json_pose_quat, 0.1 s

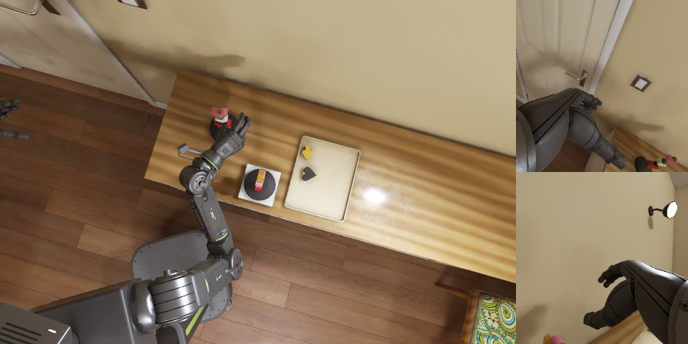R 472 -448 312, 74 -39 -55, -2 -83 56, 54, tips 13 6 105, 20 72 105, 5 73 105, -8 34 55, -18 33 50. L 564 39 490, 2 -85 -53, -97 -15 20, 81, tips 13 10 103, 18 -89 104, 3 -89 105, -11 -90 102, -24 -88 86. Base. Camera 192 -432 1357, 12 -4 -99, -27 -96 1
{"right": {"position": [0.472, -0.448, 0.312], "rotation": [0.272, 0.874, 0.109, 0.388], "gripper": 0.054, "thumb": [0.013, 0.006, 0.105], "index": [0.020, 0.072, 0.105], "middle": [0.005, 0.073, 0.105], "ring": [-0.008, 0.034, 0.055], "little": [-0.018, 0.033, 0.050]}, "left": {"position": [0.564, 0.039, 0.490], "rotation": [0.379, 0.694, -0.532, 0.303], "gripper": 0.081, "thumb": [0.013, 0.010, 0.103], "index": [0.018, -0.089, 0.104], "middle": [0.003, -0.089, 0.105], "ring": [-0.011, -0.090, 0.102], "little": [-0.024, -0.088, 0.086]}, "base": [0.000, 0.000, 0.000]}

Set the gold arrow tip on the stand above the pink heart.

{"right": {"position": [0.443, -0.496, 0.348], "rotation": [0.202, 0.891, 0.125, 0.387], "gripper": 0.050, "thumb": [0.013, 0.008, 0.105], "index": [0.020, 0.071, 0.105], "middle": [0.005, 0.072, 0.105], "ring": [-0.008, 0.034, 0.056]}}
